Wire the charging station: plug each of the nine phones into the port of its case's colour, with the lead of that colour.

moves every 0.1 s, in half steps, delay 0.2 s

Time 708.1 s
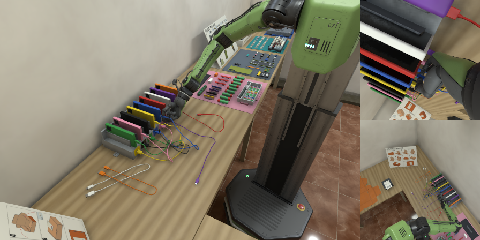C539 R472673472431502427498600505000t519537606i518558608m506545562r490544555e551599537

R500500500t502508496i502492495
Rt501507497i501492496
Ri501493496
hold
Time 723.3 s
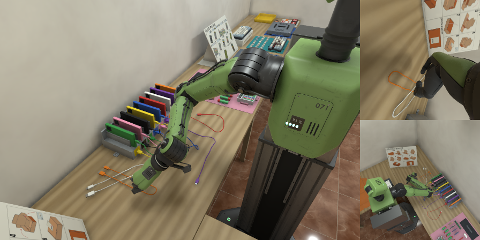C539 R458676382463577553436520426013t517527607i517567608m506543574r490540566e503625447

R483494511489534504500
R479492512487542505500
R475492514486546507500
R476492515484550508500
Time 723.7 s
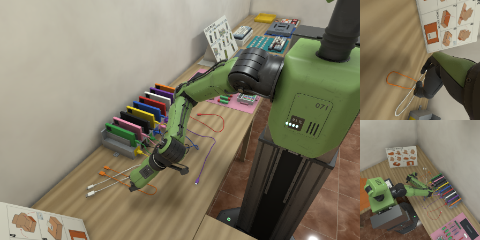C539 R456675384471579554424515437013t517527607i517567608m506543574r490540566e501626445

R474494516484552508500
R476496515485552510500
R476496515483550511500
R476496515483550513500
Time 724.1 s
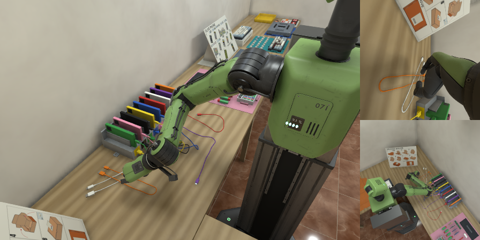C539 R451675387486584552406505467013t517527607i517567608m506543574r490540566e499628441

R476498515485550512500
R476500515485550512500
R476500515484550515500
R476502515485550516500
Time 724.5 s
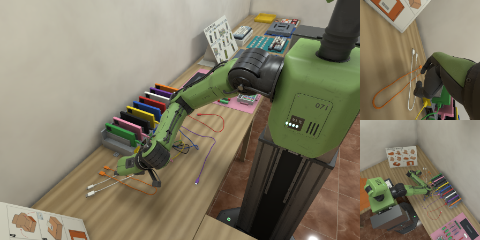C539 R447674390497589545400495503013t517527607i517567608m506543574r490540566e497630437

R476502515485550516500
R475504514484550519500
R475504514484548521500
R476506515484548521500
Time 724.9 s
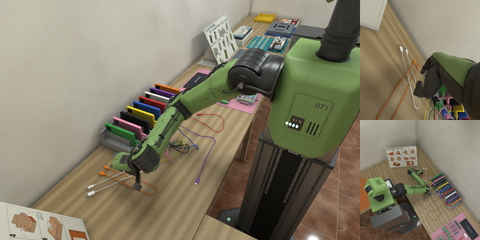C539 R442675392501594534409487540013t517527607i517567608m506543574r490540566e496632433

R474508516484548521500
R474510516485548523500
R474510516485546523500
R475510514486546525500
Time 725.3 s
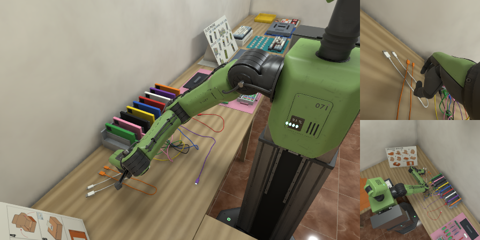C539 R436677395496597522434480573013t517527607i517567608m506543574r490540566e494633429

R475512514486546525500
R475514514486546525500
R474516516488546526500
R475516514488546526500
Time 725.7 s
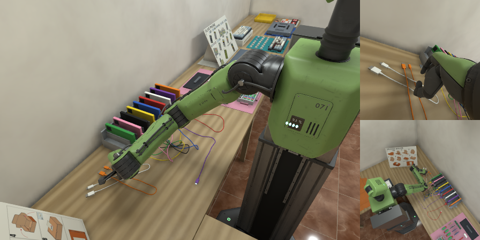C539 R431680397486598516462480590013t517527607i517567608m506543574r490540566e493634424

R475518514488548526500
R475518514489548523500
R475518514491548522500
R477518513493548520500
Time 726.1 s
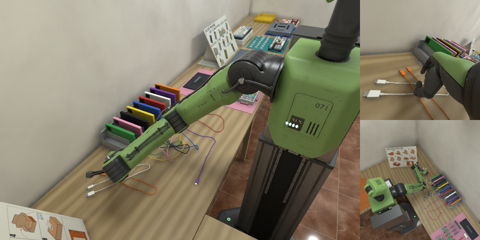C539 R425683400474595515498484599013t517527607i517567608m506543574r490540566e490635417

R480518510495546515500
R486516507495542510500
R491512504496534508500
R495508504498524505500
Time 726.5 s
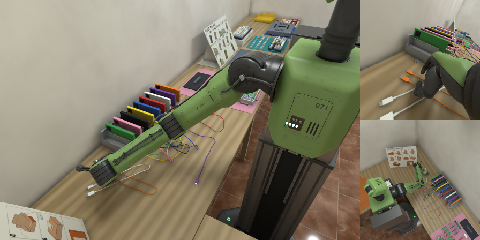C539 R420687402468593520532491594013t517527607i517567608m506543574r490540566e486635408

R499504503499512503500
R501502502
hold
hold
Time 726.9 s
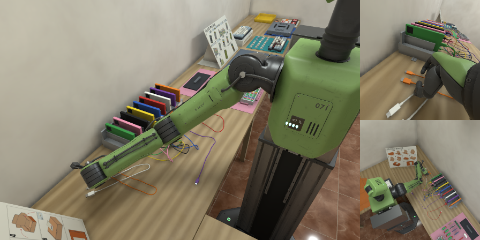C539 R419689403468592524546493588013t517527607i517567608m506543574r490540566e485634404

R500500500500500500500
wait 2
R488506502497496503500
R476516505494492507500
R469522507494488507500
R471522507494490507500
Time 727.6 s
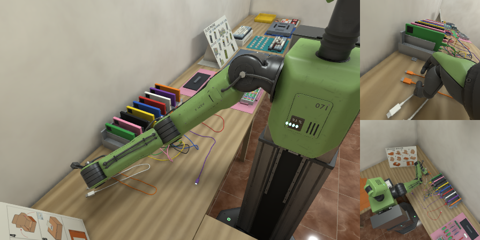C539 R416690404466592521544495590013t517527607i517567608m506543574r490540566e485634404

R477520507495492504500
R482518504496496500500
R491514504497498497500
R497510499
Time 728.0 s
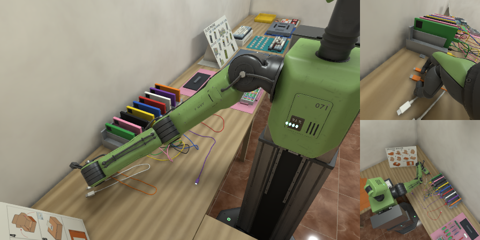C539 R412694405463591516539500592013t517527607i517567608m506543574r490540566e484633403

R499506496499498498500
R497502493499498496500
R496504491496498495500i500499501
R496504489
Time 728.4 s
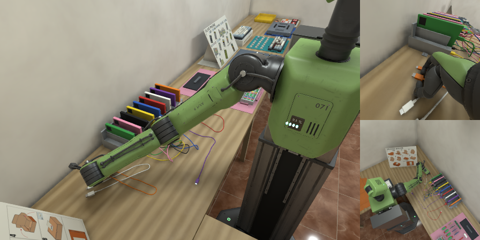C539 R411696405465593514538500593013t517527607i517567607m506543574r490540566e483632401

R496506489497498497500
R496508491496498495500
hold
R499508496
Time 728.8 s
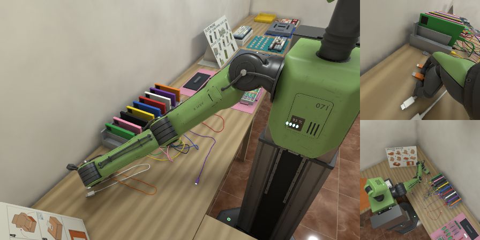C539 R410696403467594512537501593012t517527607i518566608m506543574r490540566e482631399

R500510500
R500512500497500499500
R500510500i500501500
R500510500t501500500i500502500
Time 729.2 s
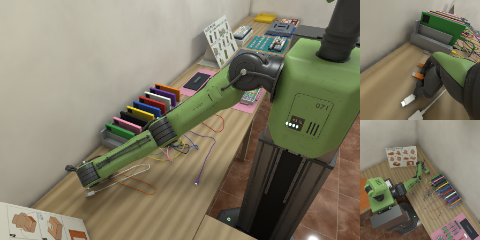C539 R410697402468594511537502593012t517527606i518565608m506543574r490540566e481631398

Ri499502500
hold
Ri499501501
Ri499501502
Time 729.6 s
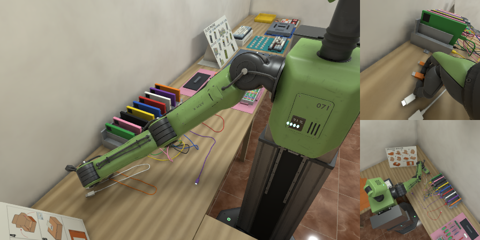C539 R410697402468594510537502593012t517528606i517566607m506543574r490540566e481631398

Rt500499501
hold
Rt500498501
Ri499501502
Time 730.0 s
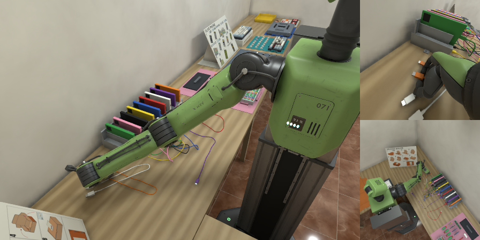C539 R410697402468594510537502593012t517528606i517566607m506543574r490540566e481631398

hold
hold
hold
Ri499502503
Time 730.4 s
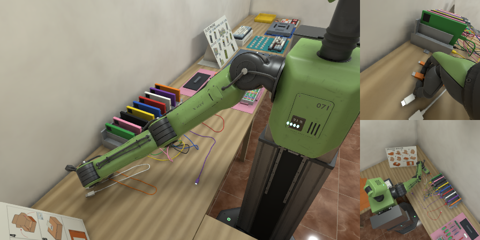C539 R410697402468594510537502593012t518527606i517566607m506543574r490540566e481631398

hold
Rt500502501i500498502
Rt500505500i500495501
R500512500499498498500i501495500
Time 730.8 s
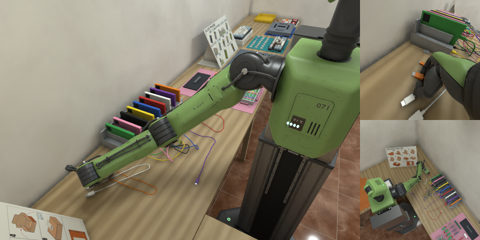C539 R410697402468594511537502593012t518527607i517566608m506543574r490540566e481631398

R500512500i501495500
Rt499503500
hold
Rt500501499i500497499
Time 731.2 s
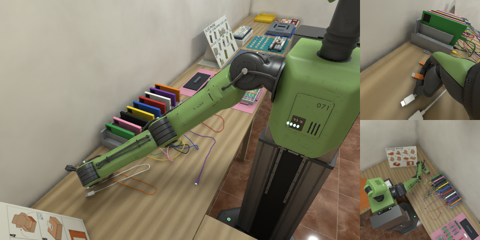C539 R410697402469594510536502593006t518531606i518561607m506543574r490540566e481630397

Rt501510495i502488495m500500497r500500498
Rt502519490i504481489r500500497
R502506499t502521488i504480488m500500497
R502504499501502502500t502519489i504481489m500500497r500500497
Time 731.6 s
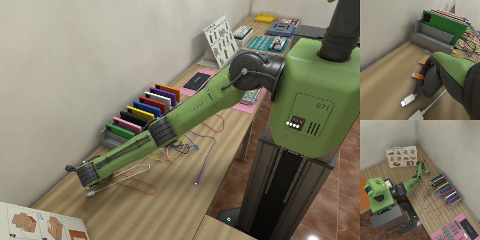C539 R410697402469594510536502593004t518533605i519560606m506543573r490540565e481631398

R502500499t501517491i503483491m500500497r500500497
R502494499501502504500t501515493i503485493m500500497
R500482500502502506500t501513493i503486493m500500497r500500497
R501472502504502509500t501510495i502489495m500500497
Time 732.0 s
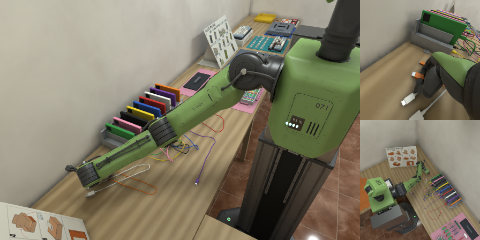C539 R410697402468594511537502593002t518534606i519559607m506543569r490540561e481631398

R501464502505502509500t500506497i501493497m500500497r500501497
R502464499505502509500t500503499i501496499m500500497r500501497
R500476500t500502499m500501498r500501498
R500492500i501496498m500501500r500501500
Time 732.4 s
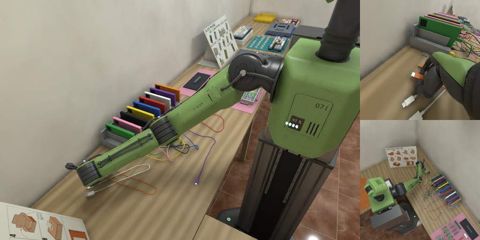C539 R409690402462591514538501592003t518533606i518559608m507543565r490541557e482632402

Rm500500502r500500502
Rm500500503r500500503
R502498499m500500503
R511492494503494501500t500505497i501493496m500500501
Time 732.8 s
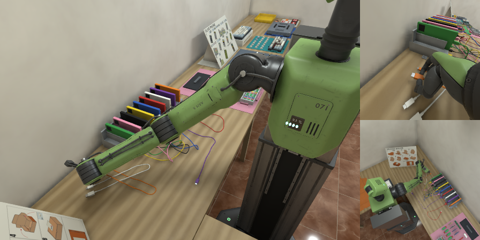C539 R409689402461591515539501592004t518533607i519559608m507544566r490542558e483632403

R521486488503484503500t500508496i501491495m500500499r500500499
R529482481504474505500m500500497r500501498
R537478478504468505500t500508496i502491495r500501497
R538478477502464506500m500501498
